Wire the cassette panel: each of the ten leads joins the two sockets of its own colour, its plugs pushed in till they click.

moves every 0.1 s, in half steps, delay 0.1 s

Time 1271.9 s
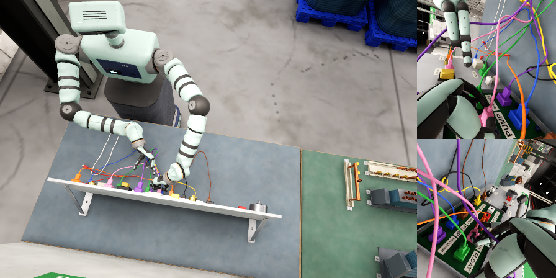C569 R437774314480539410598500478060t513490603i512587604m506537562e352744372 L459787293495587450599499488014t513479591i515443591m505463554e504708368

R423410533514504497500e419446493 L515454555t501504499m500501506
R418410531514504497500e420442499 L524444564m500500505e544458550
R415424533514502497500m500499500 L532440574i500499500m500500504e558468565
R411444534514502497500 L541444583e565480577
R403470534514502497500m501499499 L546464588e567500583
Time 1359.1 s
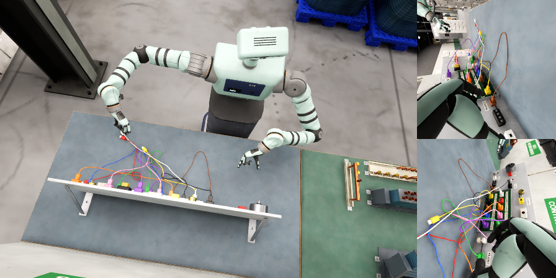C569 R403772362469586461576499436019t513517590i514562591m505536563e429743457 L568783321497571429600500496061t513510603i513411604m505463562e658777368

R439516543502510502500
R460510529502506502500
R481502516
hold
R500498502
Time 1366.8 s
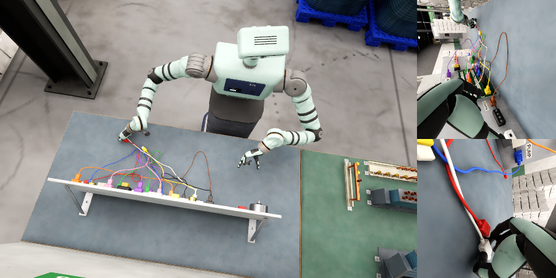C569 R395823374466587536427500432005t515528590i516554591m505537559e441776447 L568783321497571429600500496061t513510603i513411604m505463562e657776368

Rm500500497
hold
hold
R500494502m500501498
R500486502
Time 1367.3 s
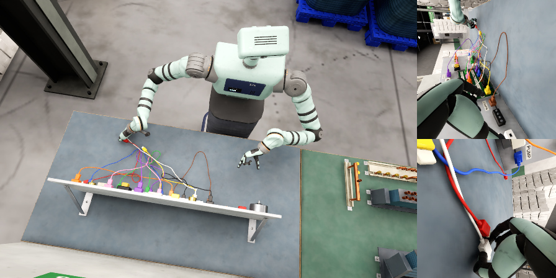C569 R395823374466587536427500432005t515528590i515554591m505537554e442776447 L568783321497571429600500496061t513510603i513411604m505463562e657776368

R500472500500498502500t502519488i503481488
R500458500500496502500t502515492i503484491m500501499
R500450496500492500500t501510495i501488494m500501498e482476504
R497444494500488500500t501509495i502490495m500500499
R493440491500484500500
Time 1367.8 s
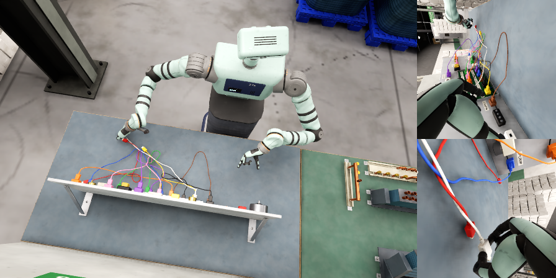C569 R395814373464587535430500428006t515528590i515554592m505538552e439773448 L568783321497571429600500496061t513510603i513411604m505463562e657776368

R491438487500480500500m500500501
R491438487500478500500
R493438487500478500500t501512494i502488493
R493440489500480500500t501514493i503486492
R493448491500482500500t502516491i504484490
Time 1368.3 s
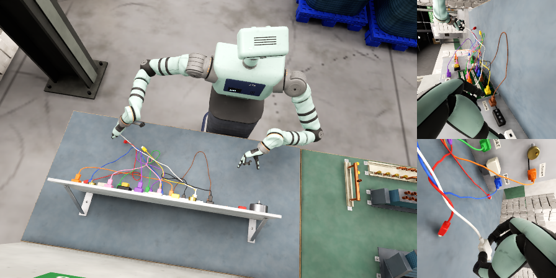C569 R392796369457587526447500415006t515527590i515554591m505538552e433761450 L568783321497571429600500496061t513510603i513411604m505463562e657777368

R495462492500488500500t502518490i504482489
R498474496500492500500t502520488i504481487
R500486498t502521487i504480486
hold
hold
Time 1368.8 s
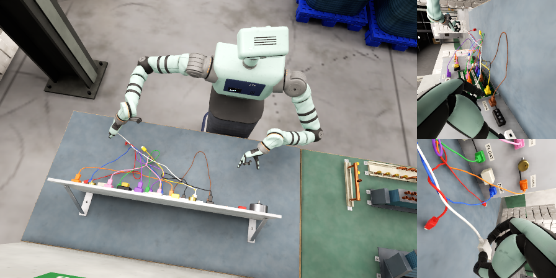C569 R391791367456587523453500411006t514528590i516554592m505538552e431757450 L568783321497571429600500496061t513510603i513411604m505463562e657777368

hold
hold
R502506504500502500500
R503516508500504500500
R507524513500504500500
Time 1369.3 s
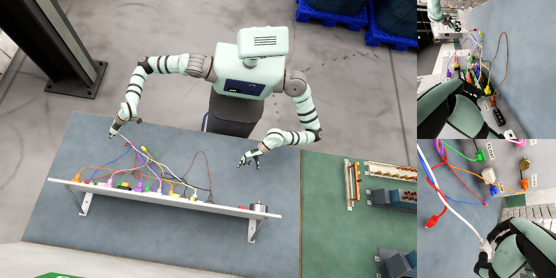C569 R391793368456587524452500412005t514528590i516554592m505538552e432758451 L568783321497571429600500496061t513510603i513411604m505463562e657777368

R512532519500506500500
R516534527500506502500t503517490i502483489
R521534534500506500500t502512493i501486492m500500499
R523534536500508500500t502509496i501490495
R523536532500508500500t501509496
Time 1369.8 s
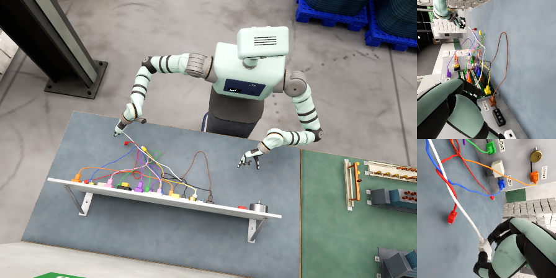C569 R394802374458587527448500415006t515528590i515554591m505538552e435763455 L568783321497571429600500496061t513510603i513411604m505463562e657777368

R518540527500506500500
R516544521500506500500
R514546519500506500500
R511544515500506500500
R507540511
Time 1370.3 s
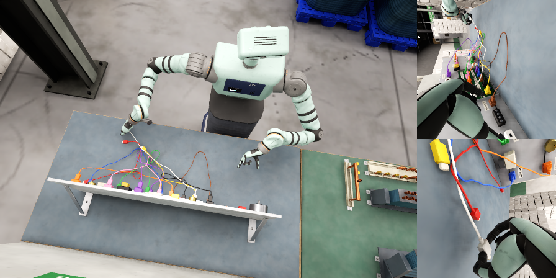C569 R398815381459586529442500418006t515528590i516554592m505538552e441769460 L568783321497571429600500496061t513510603i513411604m505463562e657777368

R504534506
R502524502
R502514502t500507497i500492496m500500501
R502506502t500502499i500497499
Rt500499500i500501500m500500499
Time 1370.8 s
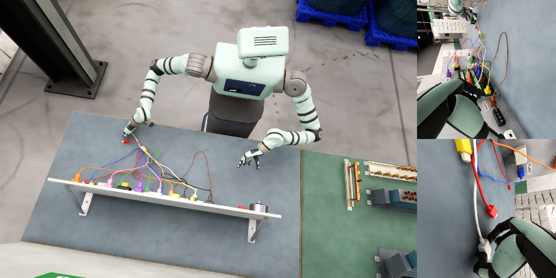C569 R399823382459586530442500419006t515527590i515554591m505538552e444773460 L568783321497571429600500496061t513510603i513411604m505463562e657777368

Rt500499500i501502500m500500499
Rt500498500i500503500
Rt500498500
Rt500497501i500503501m500500501
Rt500495500i500505501
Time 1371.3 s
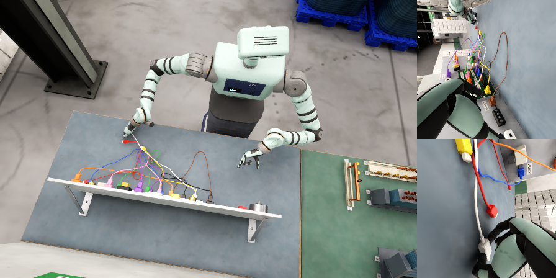C569 R399823382459586530442500419010t514525590i516556591m505538551e444773460 L568783321497571429600500496061t513510603i513411604m505463562e657777368

Rt499494500i500506501
hold
R500496500i500506501m500499502
R500486500t500498500i499506501m500499505
R500472500i498505501m500498506
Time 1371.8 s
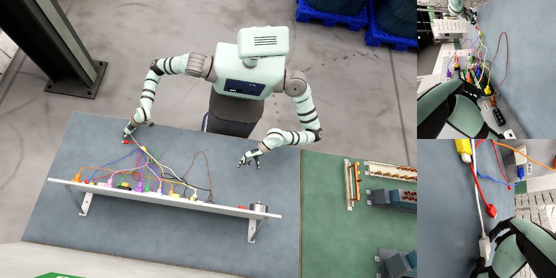C569 R399822381459587530442500419019t514519590i516563592m505537554e444773460 L568783321497571429600500496061t513510603i513411604m505463562e657777368

R502456500500496500500i498500500m500499506e486478505
R504448498500492500500t500499500i499497499m500500505e483470508
R505456488500478500500e481464510
R506466475500462500500m500500502e477454510
R506472471500456500500i500499500e475448510
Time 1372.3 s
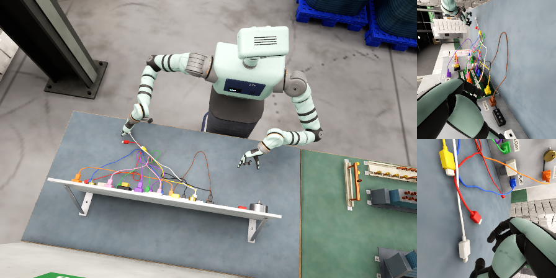C569 R399812379456587524453501412020t514517590i514562591m505537561e440767461 L568783321497571429600500496061t513510603i513411604m505463562e657776368

R506474471498454500500m500500501
R506474471498452500500
R506474471500454500500
R506480477500462500500
R505484484498472500500
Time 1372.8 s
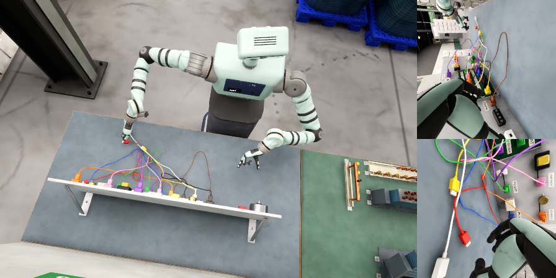C569 R401806369450586502497500400019t514517590i514562591m505537562e433749462 L568783321497571429600500496061t513510603i513411604m505463562e657777368

R503490492498486500500
hold
hold
hold
hold
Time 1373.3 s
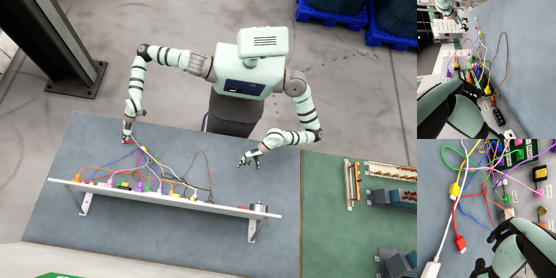C569 R401805368450586498504500400019t514517590i514562591m505537562e432747462 L568783321497571429600500496061t513510603i513411604m505463562e657777368

hold
R494512497496502500500
R487530489492502499500
R485542483488504499500
R483548483486506501500
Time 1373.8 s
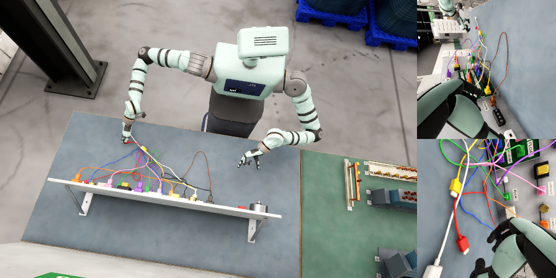C569 R399810366450587495502496400019t514517590i514562591m505537562e432750460 L568783321497571429600500496061t513510603i513411604m505463562e657777368

R487546487488504501500
R493540491492502501500
R506528496
R516516501
R522506502
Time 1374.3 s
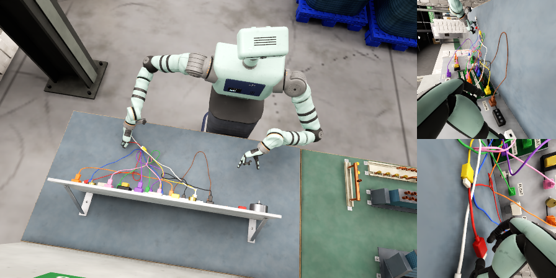C569 R397821363450586490499488401019t514517590i514562591m505537562e437764457 L568783321497571429600500496061t513510603i513411604m505463562e657777368

R522500502
R514498501
R506496501
hold
hold
R498498498500506500500t500503500i500497500
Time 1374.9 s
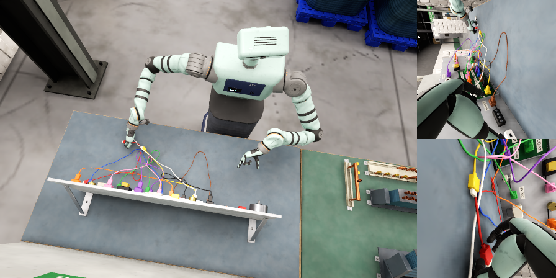C569 R400822363450586490499488401019t514517590i514562591m505537562e439767458 L568783321497571429600500496061t513510603i513411604m505463562e657777368

R494500497500512500500
Rt501510498i502491497m500500498
Rt502517494i503484493m500500497
Rt503521491i504481490
Rt502516493i502487493m500500497
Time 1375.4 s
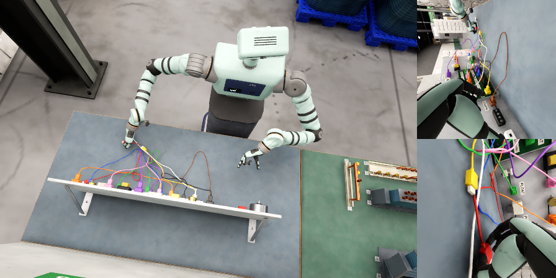C569 R399823362450586493494488401007t514525589i515553589m505537561e440769457 L568783321497571429600500496061t513510603i513411604m505463562e657777368

Rt502512495i502489496
Rm500500497
Rt502515491i503485492
R500498502500502500500t502516491i503484491m500500497
Rt502517490i503483490
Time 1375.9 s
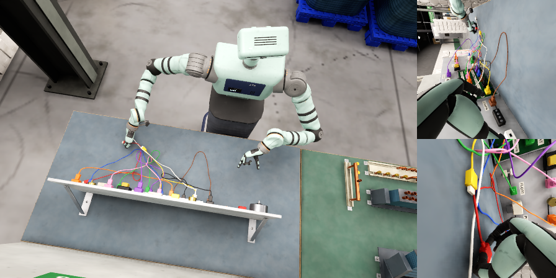C569 R399822362450586493494488401006t514527590i515553590m505537557e440769457 L568783321497571429600500496061t513510603i513411604m505463562e657777368

Rt503520489i503480488m500500498
Rm500501498
hold
hold
R500488500
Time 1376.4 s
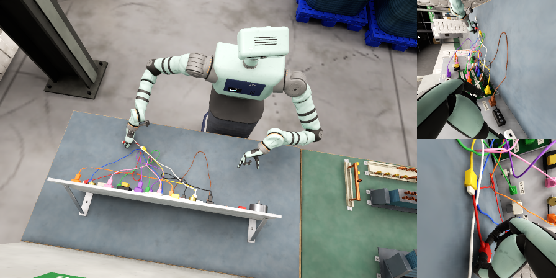C569 R400822362450586493493488401006t514527590i515553591m505537553e440770457 L568783321497571429600500496061t513510603i513411604m505463562e657777368

R500478502
R501464508500502500500
R505454516500508500500
R507454530500516502500t502521487
R508464545502526500500
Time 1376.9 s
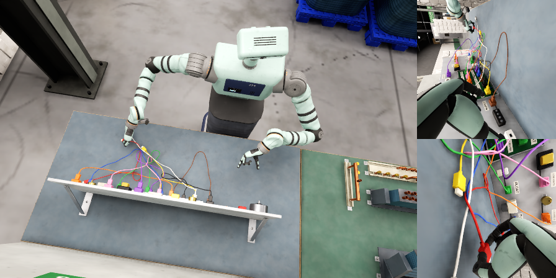C569 R400816364450586495490489401006t515527591i515553591m505538553e439767459 L568783321497571429600500496061t513510603i513411604m505463562e657777368

R509476557504534500500
R508482566504540500500
R508486572504542500500
R508488574506542499500
R506492572506542497500
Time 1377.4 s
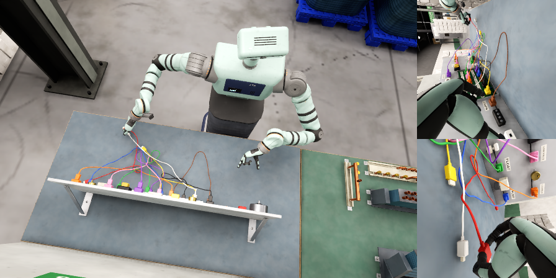C569 R401810380451586513460491409006t515527591i515553591m505538553e447772468 L568783321497571429600500496061t513510603i513411604m505463562e657777368

R504496572504542498500
R500500572504542498500
R496502573504542498500
R494504573504542496500
R494506573504542496500
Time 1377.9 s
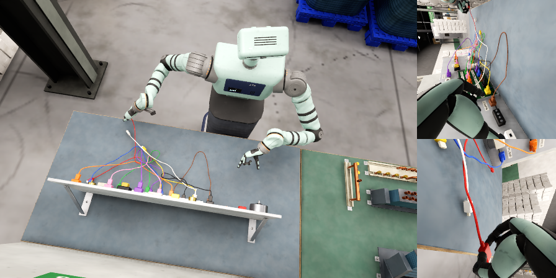C569 R401809403465587535425496434006t515527591i515553591m505538553e459780473 L568783321497571429600500496061t513510603i513411604m505463562e657777368

R496504569504540498500
R497502560504534498500e520514498
R498502544504526498500
R498502528502516498500
R499500514
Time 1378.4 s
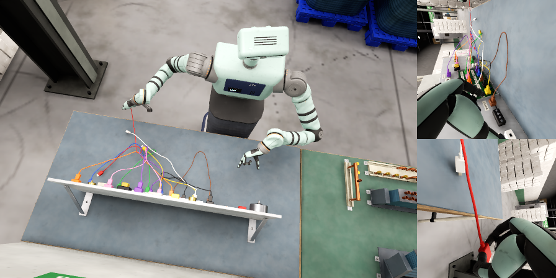C569 R400811418479587546409500459006t515527591i515553591m505538553e464783473 L568783321497571429600500496061t513510603i513411604m505463562e657777368

hold
hold
hold
hold
hold
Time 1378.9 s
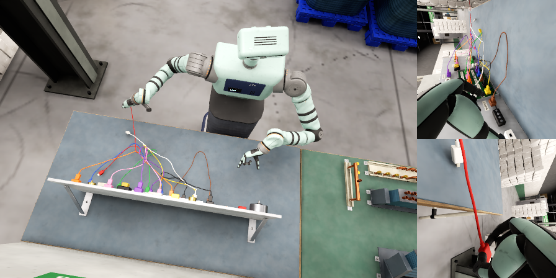C569 R400811419481587546408500462006t515527591i515553591m505538553e465784473 L568783321497571429600500496061t513510603i513411604m505463562e657777368

R500496502500502500500
hold
R502498502
R502498504
R501498508
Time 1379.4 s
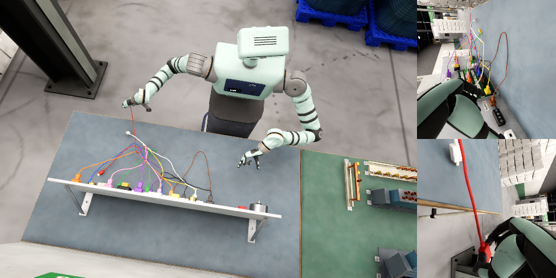C569 R400811419482587547407500463006t515527591i515553591m505538553e465784472 L568783321497571429600500496061t513510603i513411604m505463562e657777368

R499498512
R499498514
R499500514
R499500514
R499498514
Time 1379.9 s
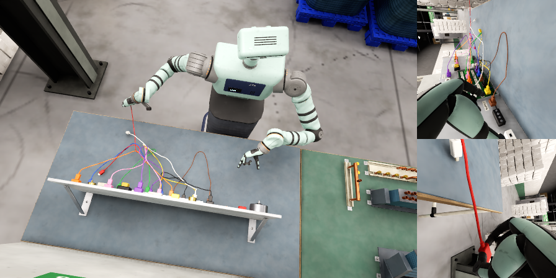C569 R400812422482587547407500463006t515527591i515553591m505538553e465783474 L568783321497571429600500496061t513510603i513411604m505463562e657777368

R501498514
R501498514
R499500514
R499500514
R499500514
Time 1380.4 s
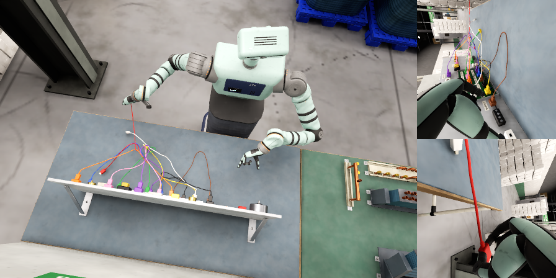C569 R400812425481587547407500463006t515527591i515553591m505538553e467781477 L568783321497571429600500496061t513510603i513411604m505463562e657777368

R499500514
R499498514
R499498514t501520487i504480486
R501500514
R501500514
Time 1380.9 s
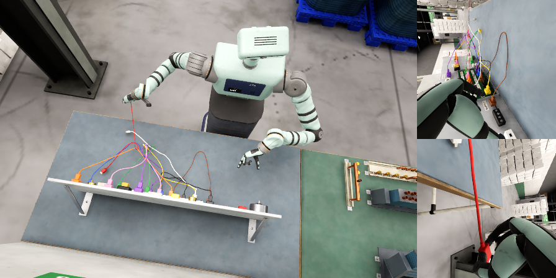C569 R399812428481587547407500463006t515527591i515553591m505538553e468780480 L568783321497571429600500496061t513510603i513411604m505463562e657777368

R499500514
R499500514
R499500514
R499500516
R499500516e501486514
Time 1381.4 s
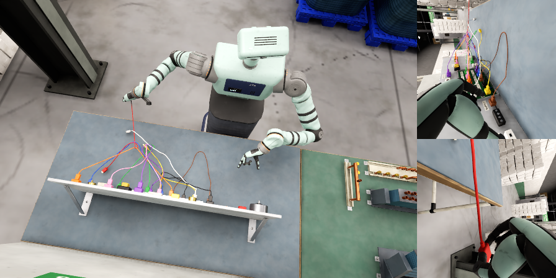C569 R399813431482587546407500463006t515527591i515553591m505538553e469779482 L568783321497571429600500496061t513510603i513411604m505463562e657777368

R499500514e501488512
R499500514
R499500514
hold
hold
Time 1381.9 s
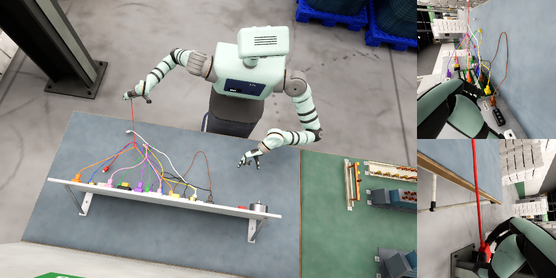C569 R398813434482587547407500463006t515527591i515553591m505538553e469776484 L568783321497571429600500496061t513510603i513411604m505463562e657776368

hold
hold
hold
hold
hold
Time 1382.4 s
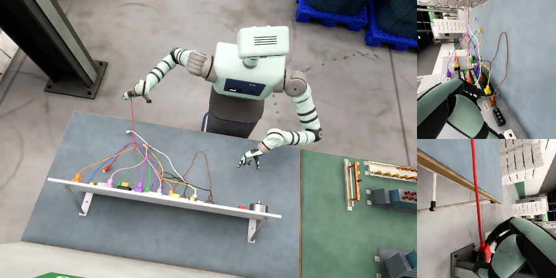C569 R398813434482587547407500463006t515527591i515553591m505538553e469776484 L568783321497571429600500496061t513510603i513411604m505463562e657776368

hold
R501498506
R499498512
R499498514
R499500514
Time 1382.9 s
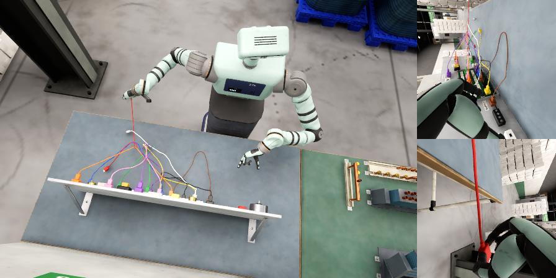C569 R398813435482587547407500463006t515527591i515553591m505538553e470776485 L568783321497571429600500496061t513510603i513411604m505463562e657776368

R499500516
R499500516
R499500516
R499500516
R499500516
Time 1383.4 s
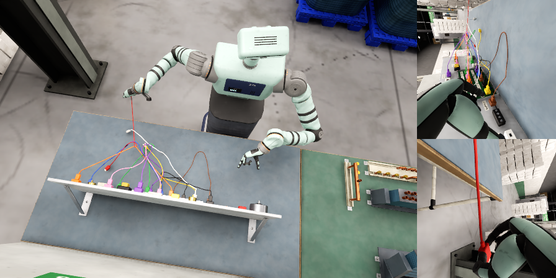C569 R398814438481587546407500463006t515527591i515553591m505538553e471774487 L568783321497571429600500496061t513510603i513411604m505463562e657776368

R499500516
R500498498
hold
R500498500
hold
